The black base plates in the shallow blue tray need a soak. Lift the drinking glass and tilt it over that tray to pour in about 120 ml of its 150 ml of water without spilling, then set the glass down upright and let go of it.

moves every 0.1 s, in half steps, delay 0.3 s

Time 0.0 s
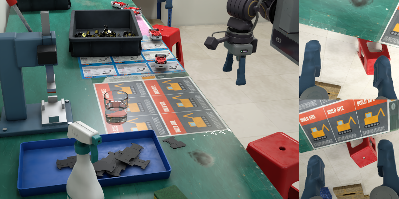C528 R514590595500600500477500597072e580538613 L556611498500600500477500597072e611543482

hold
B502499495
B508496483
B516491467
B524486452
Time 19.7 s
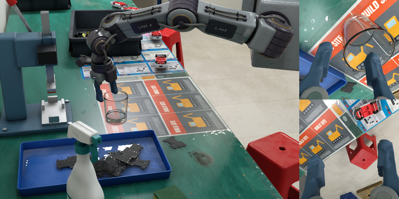C528 R505590654500600500517500599072e573538644 L469650548510599511570485570048e524578532

L537436508
hold
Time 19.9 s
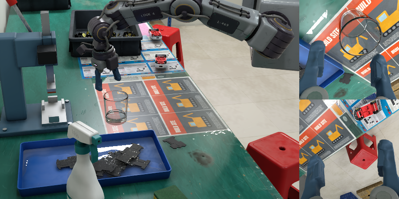C528 R505590654500600500517500599072e573538644 L471640548510599511570485570066e526571532

hold
hold
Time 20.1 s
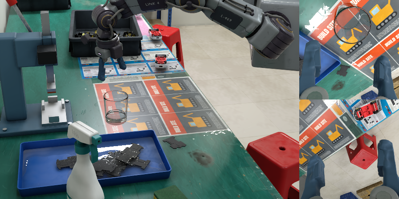C528 R505590654500600500517500599072e573538644 L474632549510599511570485570072e529564531

hold
hold
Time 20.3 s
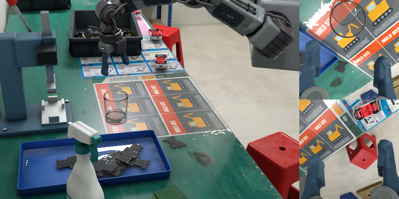C528 R505590654500600500517500599072e573538644 L476629549510599511570485570072e531561530

hold
hold
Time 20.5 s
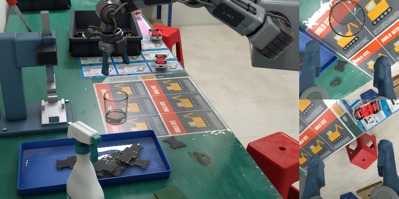C528 R505590654500600500517500599072e573538644 L476629549510599511570485570072e531560530

hold
hold
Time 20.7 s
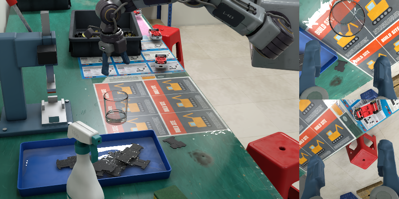C528 R505590654500600500517500599072e573538644 L476629549511599511570485570072e531560530

hold
hold
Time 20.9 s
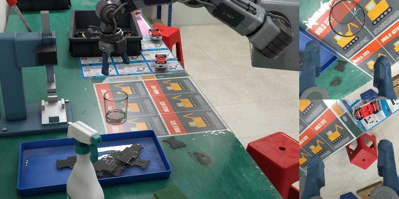C528 R505590654500600500517500599072e573538644 L476629549511599511570485570072e531560530

hold
hold
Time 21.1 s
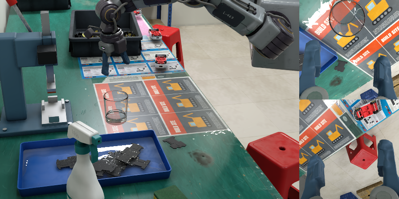C528 R505590654500600500517500599072e573538644 L476629549511599511570485570072e531560530

hold
hold
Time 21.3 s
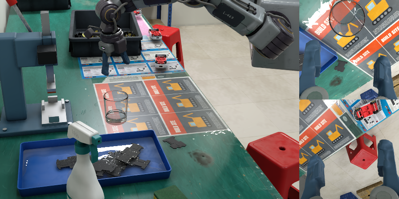C528 R505590654500600500517500599072e573538644 L476629549511599511570485570072e531560530

hold
hold
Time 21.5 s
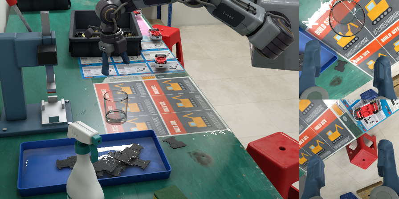C528 R505590654500600500517500599072e573538644 L476629549511599511570485570072e531560530

hold
hold
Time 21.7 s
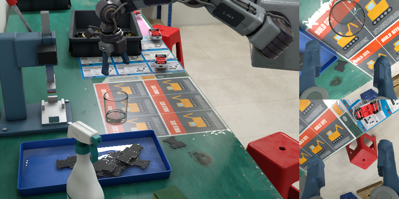C528 R505590654500600500517500599072e573538644 L476629549511599511570485570072e531560530

done
